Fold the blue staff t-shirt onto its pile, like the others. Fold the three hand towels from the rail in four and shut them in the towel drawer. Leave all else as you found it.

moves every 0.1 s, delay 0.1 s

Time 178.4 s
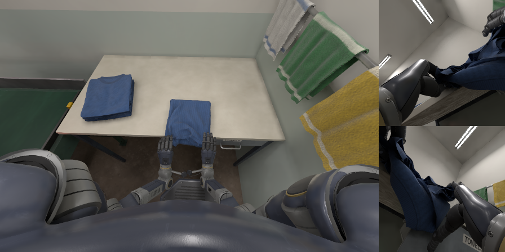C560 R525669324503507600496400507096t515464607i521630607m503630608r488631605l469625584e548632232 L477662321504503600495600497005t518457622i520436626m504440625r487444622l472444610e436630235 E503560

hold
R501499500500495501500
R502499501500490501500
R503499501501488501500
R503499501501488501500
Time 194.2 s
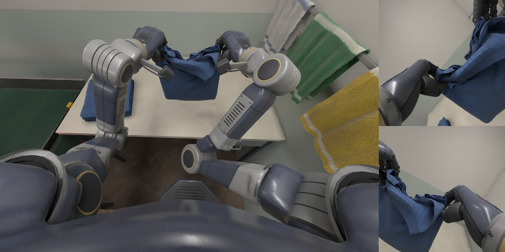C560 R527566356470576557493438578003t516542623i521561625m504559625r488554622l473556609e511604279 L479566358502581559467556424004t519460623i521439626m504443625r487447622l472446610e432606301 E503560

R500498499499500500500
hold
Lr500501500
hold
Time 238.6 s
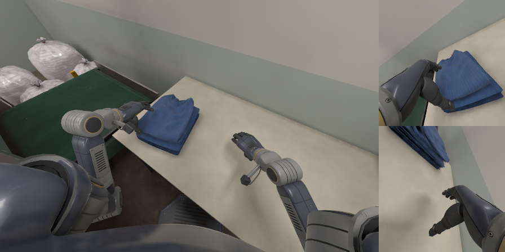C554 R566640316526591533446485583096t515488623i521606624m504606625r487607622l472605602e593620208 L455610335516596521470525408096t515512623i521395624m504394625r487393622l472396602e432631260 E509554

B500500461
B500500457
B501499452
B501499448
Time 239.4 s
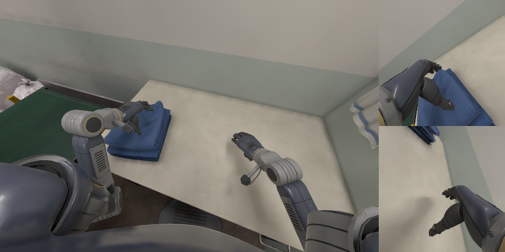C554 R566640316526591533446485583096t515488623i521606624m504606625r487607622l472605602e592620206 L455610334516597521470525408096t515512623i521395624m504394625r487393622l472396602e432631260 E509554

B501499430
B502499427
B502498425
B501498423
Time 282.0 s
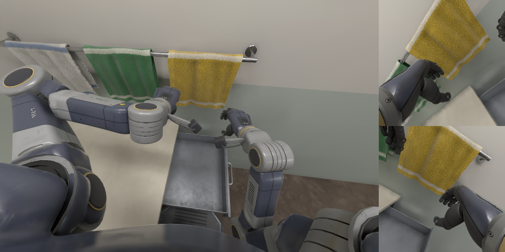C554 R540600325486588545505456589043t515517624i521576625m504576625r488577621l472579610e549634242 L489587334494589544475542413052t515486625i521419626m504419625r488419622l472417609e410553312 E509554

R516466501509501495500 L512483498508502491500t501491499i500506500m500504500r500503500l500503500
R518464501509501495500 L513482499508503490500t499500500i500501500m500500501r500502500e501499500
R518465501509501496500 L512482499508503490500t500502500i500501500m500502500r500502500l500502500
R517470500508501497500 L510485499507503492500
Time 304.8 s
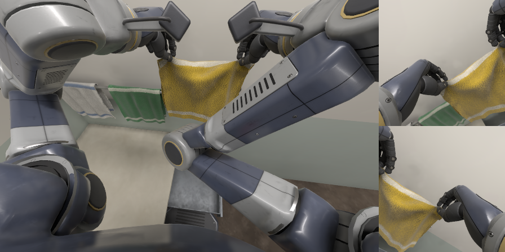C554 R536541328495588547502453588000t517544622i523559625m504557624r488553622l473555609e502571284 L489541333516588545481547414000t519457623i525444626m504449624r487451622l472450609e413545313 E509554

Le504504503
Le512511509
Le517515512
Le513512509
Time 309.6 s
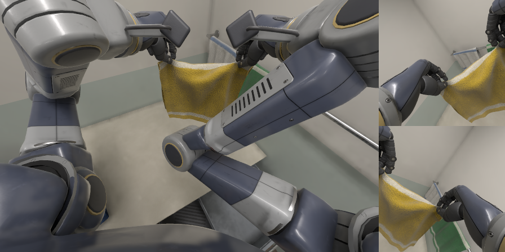C554 R536542328495588547501453588000t519544622i523559626m504556624r488553622l473555609e502572284 L489542333516588545481547414000t519457623i525444626m504448624r487451622l472450609e418551317 E509554

hold
L502499498
hold
hold
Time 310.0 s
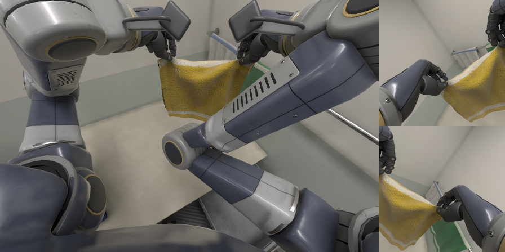C554 R537541328495588547502453588000t519544622i523559626m504556624r488553622l473555609e502571285 L490541333516588545481547414000t519457623i525444626m504448624r487451622l472450609e419550317 E509554

hold
hold
hold
R501500498
hold
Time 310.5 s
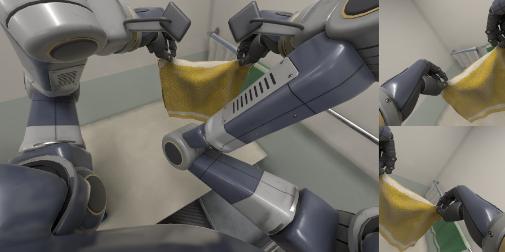C554 R537541328495588547502453588000t519544622i523559626m504556624r488553622l473555609e502571284 L490541333516588545481547414000t519457623i525444626m504448624r487451622l472450609e419551317 E509554

hold
hold
hold
hold
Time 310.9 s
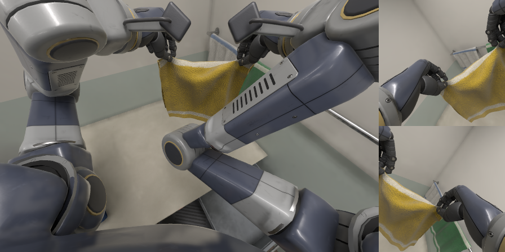C554 R536541328495588547502453588000t519544622i523559626m504556624r488553622l473555609e502571284 L490541333516588545481547414000t519457623i525444626m504448624r487451622l472450609e419551317 E509554

hold
hold
hold
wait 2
R500501502e498501497 L500501501e495501497
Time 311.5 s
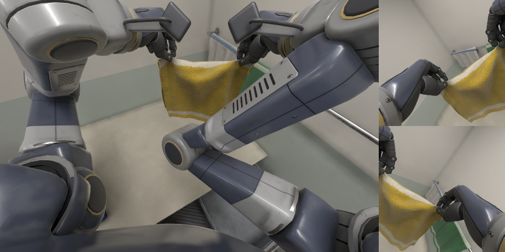C554 R536541328495588547502453588000t519544622i523559626m504556624r488553622l473555609e502571284 L490541333516588545481547414000t519457623i525444626m504448624r487451622l472450609e419551317 E509554

R498503506500499500500e495502494 L499503503500499500500e491501496
R496506512500498500500e492502490 L497505507500498500500e491503496
R494508519500497500500e490503487 L496508511499497500500
R492512526499497500500e491503487 L494512516499496500500
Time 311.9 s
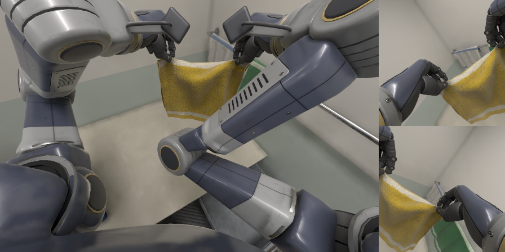C554 R534543334494588546499454589000t519544622i523559626m504556624r488553622l473555609e498572280 L488543337514588545484547413000t519457623i525444626m504448624r487451622l472450609e415552315 E509554

R491515530499496500500e498506494 L493515519499496500500
R491516531500495500500e503511500 L493516519499496500500
R492516530500495500500e504512502 L495516517499495500500
R493515527499496500500 L495515516500495499500
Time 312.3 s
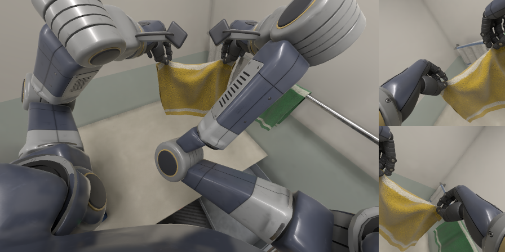C554 R530550348491589544492455589000t519544622i523559626m504556624r488553622l473555609e498575279 L485550346511589544490545411000t519457623i525444626m504448624r487451622l472450609e412559313 E509554

R494516525499496500500 L495515515500495499500
R493516524500495500500 L496516513499495500500
R494516524500495500500 L496516512499495500500
R495516522500496500500e510511507 L497516512499495500500
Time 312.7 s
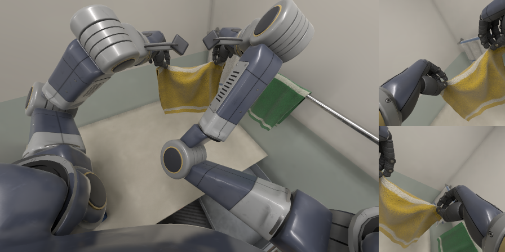C554 R526558360488590542486457589000t519544622i523559626m504556624r488553622l473555609e501579281 L482558352509590543497544410000t519457623i525444626m504448624r487451622l472450609e410564312 E509554

R495517520499496500500 L497516511499495500500
R496517519499495500500 L498517509499496500500
R496517518500495500500 L498517508499496500500
R496517517500495500500 L498516508499495500500e498505498
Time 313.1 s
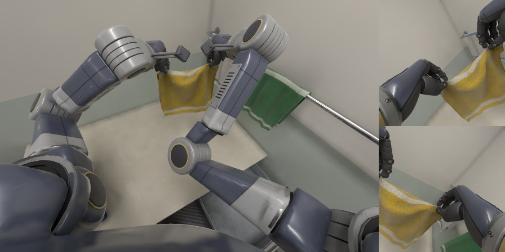C554 R524566369486591539479459589000t519544623i523559626m504556624r488553622l473555609e505583283 L480566357506590542503542409000t519457623i525444626m504448624r487451622l472450609e410569311 E509554

R496516515499495500500 L499516507499495500500
R498517514499496500500 L499517506499495500500
R498517513500496500500 L500518505499495500500
R498517512500495500500 L500517505499495500500
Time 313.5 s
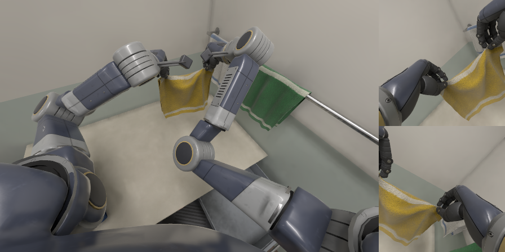C554 R522574376483591537473460588000t519544623i523559626m504556624r488553622l473555609e508585285 L479574361503591541510540409000t518457623i525444626m504448624r487451622l472450609e410572311 E509554

R499518511499495500500 L500517504499495500500
R499518510499495500500 L500518503499495500500
R499517509499495500500e505502504 L501517503499496500500
R499517508499495500500e505501504 L501517502499496500500
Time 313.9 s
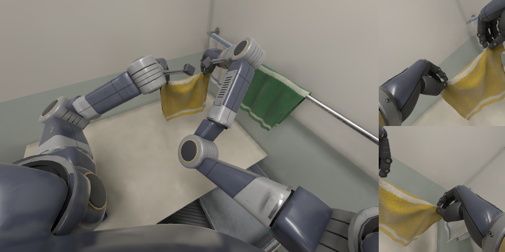C554 R520582381480592533466462586000t519544623i523559626m504556624r488553622l473555609e510587287 L479582363500592539517539409000t518457623i525444626m504448624r487451622l472450609e411576311 E509554

R500517507499496500500 L501518501499495500500
R500518506499496500500 L501518501499495499500e503506500
R500519505500495500500 L501518501499495500500
R500518504500495500500 L501518501499495500500
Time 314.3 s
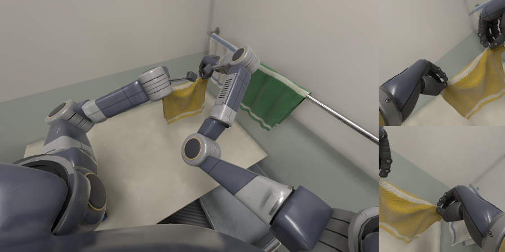C554 R520591384479593531460463584000t519544623i523559626m504555624r488553622l473555609e513589288 L479590364498593538524537410000t518457623i525444626m504448624r487451622l472450609e413579311 E509554

R501518504499495500500 L502518500499496500500
R501518503499495500500 L501518500499496500500
R501518502499496500500 L501518500499495500500
R500518501499496500500 L502518499499495500500
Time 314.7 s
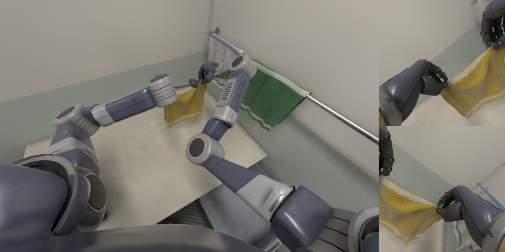C554 R520599386477593528454464581000t519544623i523559626m504555624r488553622l473555609e516592289 L479599365496593536530536412000t518457623i525444626m504448624r487451622l472450609e415584310 E509554

R501519501499495500500 L502518499499495500500e505506501
R502519500499496500500 L502519499500496500500e504506500
R502518498500497500500e504504500 L502519498500497500500e503508498
R503519495e502506497 L502519496500498500500
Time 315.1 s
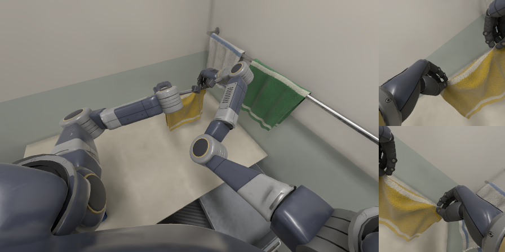C554 R520608387475594525449466579000t519544623i523559626m504555624r488553622l473555609e518594289 L479608365494593535536535413000t518457623i525444626m504448624r487451622l472450609e417587310 E509554

R504520493501499500500e501510494 L504519493
R506520489 L506520489501500501500
R507520486501500501500 L507520486
R508520485 L508520485
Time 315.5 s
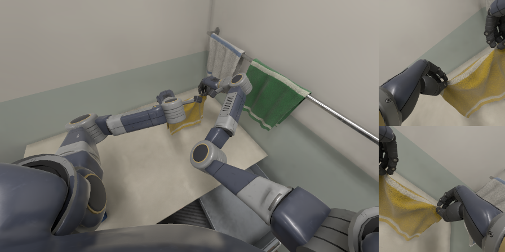C554 R522617383475593526449464578000t519544623i523559626m504555624r488553622l473555609e519600285 L481617361493593536536536414000t518457623i525444626m504448624r487451622l472450609e418592308 E509554

R509521484501500500500 L509521484501500500500
R508521484 L509520484e506509498
R508520484501500501500 L508519484501500501500
R509519484502500502500 L508519485502500501500
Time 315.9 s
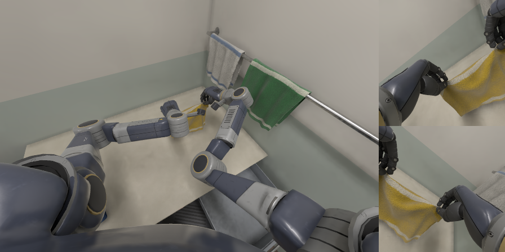C554 R525627377474593527449463578000t519544623i523559626m504555624r488553622l473555609e519607279 L485626355492593537536537414000t518457623i525444626m504448624r487451622l472450609e421597307 E509554

R508518485502499501500 L508519485503500501500
R508518485503500501500e502511487 L508518484503500502500
R508518484503500502500 L509518484503500502500
R508518484503500502500 L509518484503500502500
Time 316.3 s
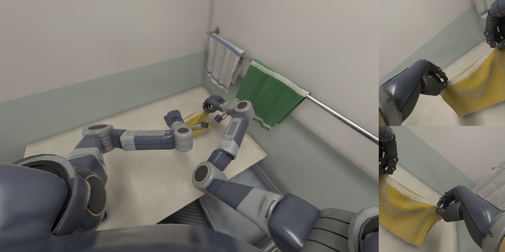C554 R529635370472591531450458576000t519544623i523559626m504555624r488553622l473555609e520614272 L488635349490591541535542416000t518457623i525444626m504448624r487451622l472450609e424602305 E509554

R509518484503500502500 L508517484503500502500e512508499
R509518483503500502500 L509517483503500502500e512508500
R509517483503500501500 L509517483502500501500e513510498
R508517483503499501500 L509517483502500501500e513511496
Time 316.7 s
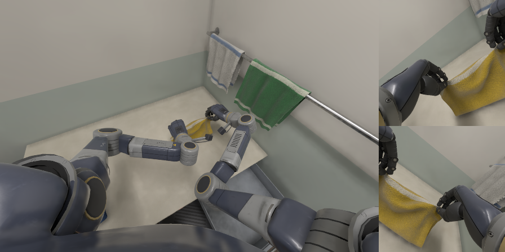C554 R532643364470588535451454574000t519544622i523560626m504555624r488553622l473555609e523620264 L492643342488588545534546418000t518457623i525444626m504448624r487451622l472450609e430606305 E509554

R508517482503499502500 L509517483503500502500e514511495
R509517482502500502500 L508517482503499502500e515511495
R509516483502500502500 L509516482503500501500e515512494
R509516483503500502500 L509516483503500501500e512516488
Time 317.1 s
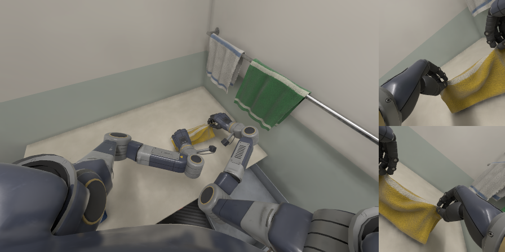C554 R536651357467586539452449572000t519544622i523560626m504555624r488553622l473555609e526624257 L495650335486586549533551420000t518457623i525444626m504448624r487451622l472450609e436611303 E509554

R509516482503500501500 L509516483503500502500e511519482
R509516482503500501500 L509516482503500502500e510520479
R509516482503500502500 L509516482503500501500e509519478
R508516482 L509516483502500501500e509518477
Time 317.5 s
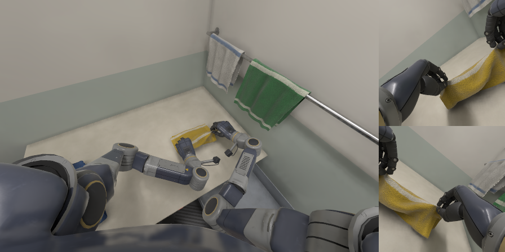C554 R540658349465583543454445569000t519544622i523560626m504555624r488553622l473555609e530628248 L499658328484583553532555423000t518457623i525444626m504448624r487451622l472450609e441620294 E509554

R508516482502499501500 L509516483502500501500e509517475
R509516482503499501500 L509515482503500501500e509516474
R509515482503500501500 L509515482503500501500e510515474
R509515482503500501500 L510515482503500501500e510514473
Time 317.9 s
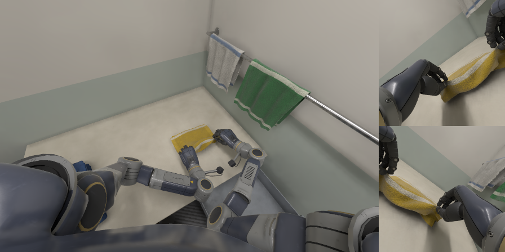C554 R544665342464581546454441567000t519544622i523560626m504555624r488553622l473555609e532630242 L503665320482581556531559425000t518457623i525444626m504448625r487451622l472450609e445627282 E509554

R509514481502500502500 L509515482503500501500e510512471
R509514481502500502500 L509514481503500501500e510511471
R509514482502500501500i497482493e496498502 L509514482502501501500e511509473
R508512484502500501500e496498504 L508512484502501501500e510506479
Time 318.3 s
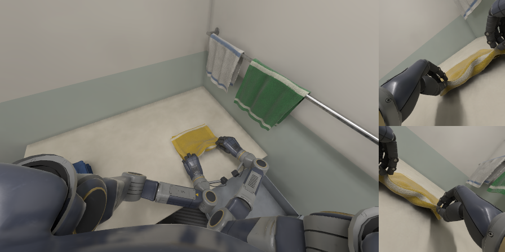C554 R548671334462578549456438565000t519544622i522560626m504555624r488553622l473555609e531630241 L507671313481578559529562427000t518457623i525444626m504448625r487451622l472450609e449632270 E509554

R505509488 L506509487502500501500e509503486
R503506492501499500500 L504506491e507502493
R502504494 L502504495e504501497
R501501497500500500500 L500502498500500500500e502501498
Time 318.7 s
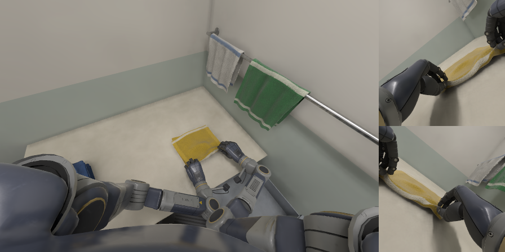C554 R550675331461577551456436563000t518544622i520560626m504555624r488553622l473555609e531630242 L509674309480577561529564429000t518457623i525444626m504448625r487451622l472450609e452633266 E509554

R500500499 L500500499e501500499
hold
hold
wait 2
R499499499 L499500499
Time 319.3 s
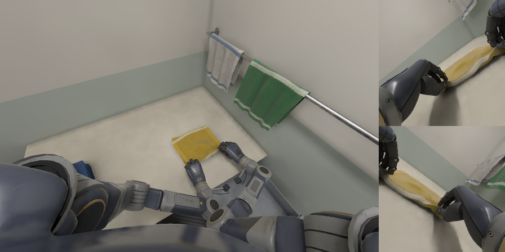C554 R550675330461577551456436563000t518544622i520560626m504555624r488553622l473555609e531630242 L509675309480577561529564429000t518457623i525444626m504448625r487451622l472450609e453633266 E509554

R498499500 L498500499
hold
hold
hold
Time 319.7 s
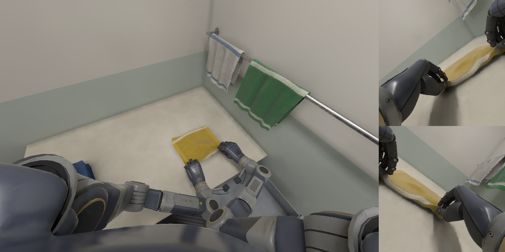C554 R550675331461577551456436563000t518544622i520560626m504555624r488553622l473555609e531630242 L509675309480577561529564428000t518457623i525444626m504448625r487451622l472450609e452633265 E509554

R500499498t500520491i500483494 Lt500478489i495516493m501506497l500499500
Rt499508497i500489497m500499500r500503500l500503500 L500499499t499489495i495510496m501501499r500496500l500495500e500501497
R500499498t497495501i501496499m500503501r500506500l500506500 L500499498t497504500i497500499m500495500r500490501l500491500e500501495
R500499497t497489501i500500499m500505501r500508500l500507500 L500499497t498508502i498498500m500494501r500493500l500493500e501501495
R500498497t497486501i500503499m500507501r500507500l500507500 L500498498t498513502i498495499m500490501r500490500l500493500e501500498
